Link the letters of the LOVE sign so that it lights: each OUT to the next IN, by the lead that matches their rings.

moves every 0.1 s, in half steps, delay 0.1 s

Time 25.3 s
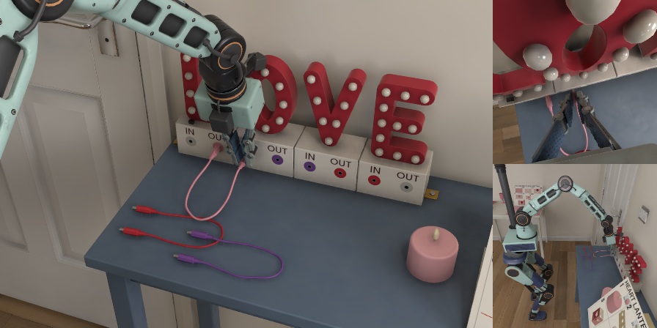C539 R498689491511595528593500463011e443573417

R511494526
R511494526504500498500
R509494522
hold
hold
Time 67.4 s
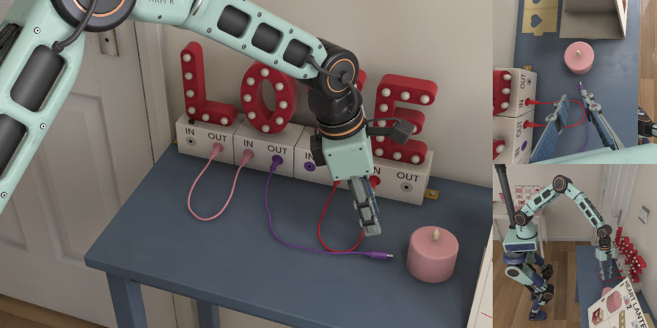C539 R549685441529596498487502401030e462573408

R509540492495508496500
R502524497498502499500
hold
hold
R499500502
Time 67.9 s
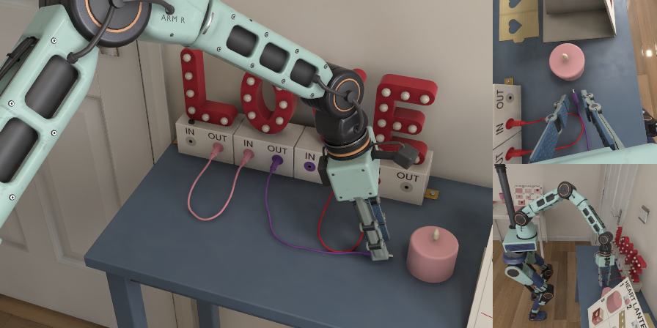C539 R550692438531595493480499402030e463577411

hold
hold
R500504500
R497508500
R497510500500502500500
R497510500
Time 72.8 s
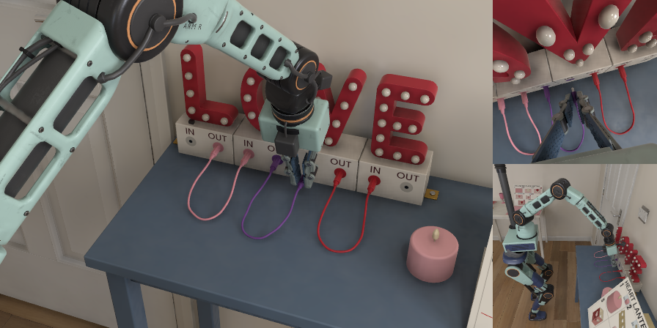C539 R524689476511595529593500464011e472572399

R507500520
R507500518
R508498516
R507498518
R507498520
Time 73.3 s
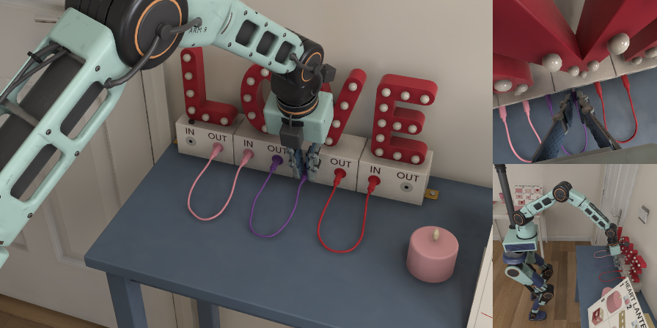C539 R525689480511595528593500464011e473575402

R510498523503500500500
R511496526
R511494526
R509492522504500498500
hold
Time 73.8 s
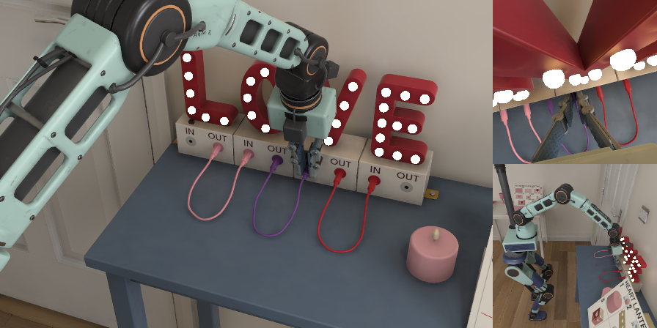C539 R526689482509596526593501464011e474578403

hold
hold
R504496508
R500498500
R500500497
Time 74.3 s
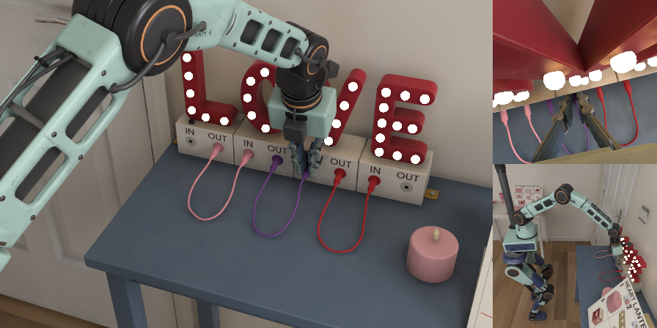C539 R526689482510595528593501464011e474577402

R499500494
hold
hold
R500500497
R500500500500500500519
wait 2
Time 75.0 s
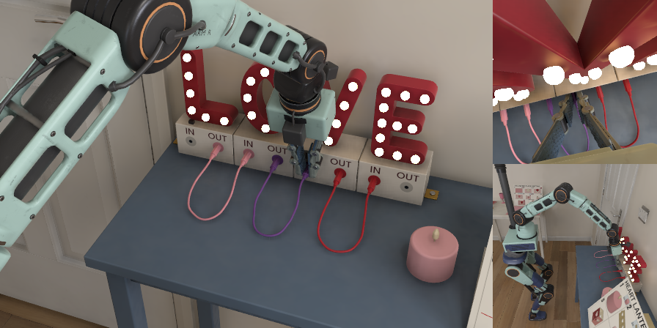C539 R526689482510595529593501464011e474576402

hold
hold
hold
R498498499
R496482495
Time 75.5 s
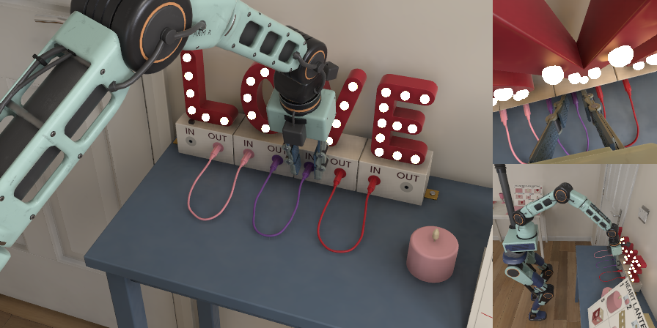C539 R526689482511595529593501464030e474576402

R494462488498500499540
R488440476500502497540
R479428464499502494540
R462426447497502490538
R446432435495502486500
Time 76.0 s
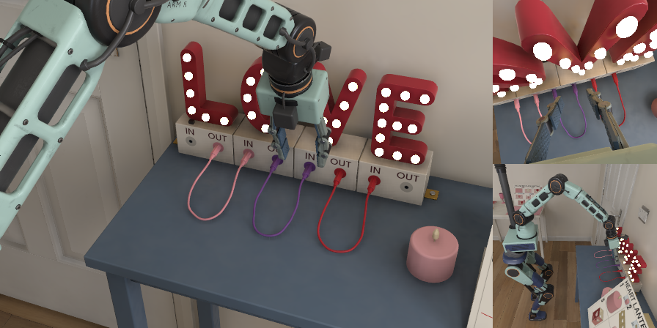C539 R521673474515595528593496463069e465561394

R435438426496502489500
R430442420
R435448424496500499500
R445454434
R459464452496500502500
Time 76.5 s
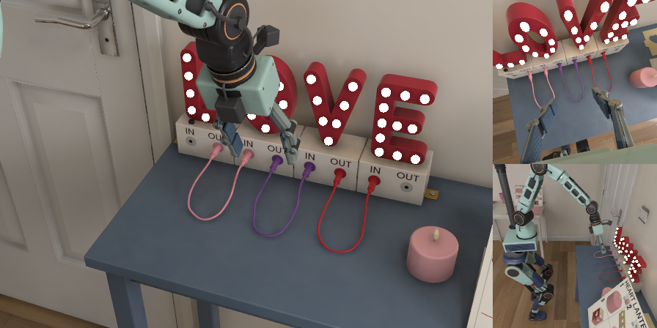C539 R504658454521594527592490462080e445543377

R472474467
R485486484498500503500
hold
hold
hold
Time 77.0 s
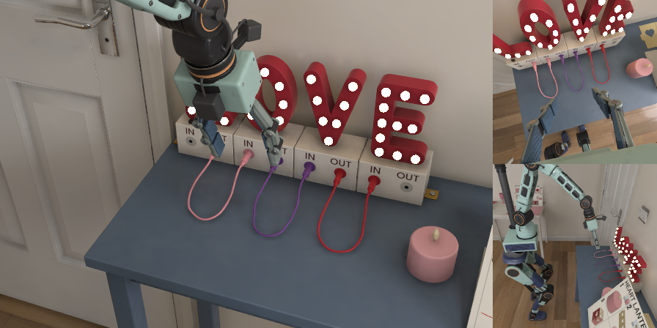C539 R500655450520595526592491462080e442541373

hold
hold
hold
hold
hold
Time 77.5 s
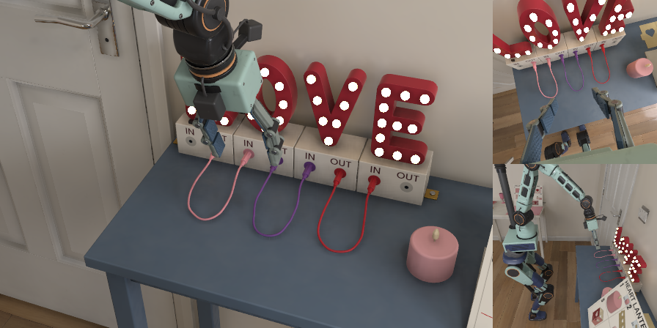C539 R500654450520595525592491462080e442541373

hold
hold
hold
hold
hold
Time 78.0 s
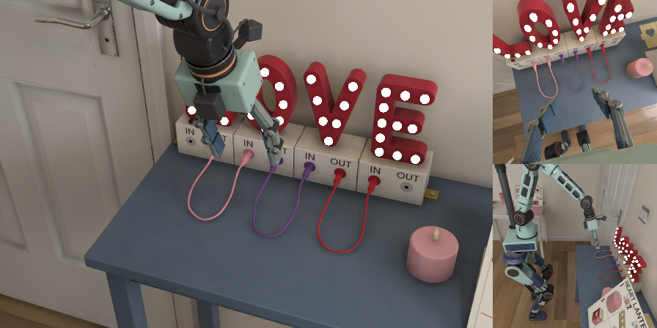C539 R500655450520595525592491462080e442541373

done
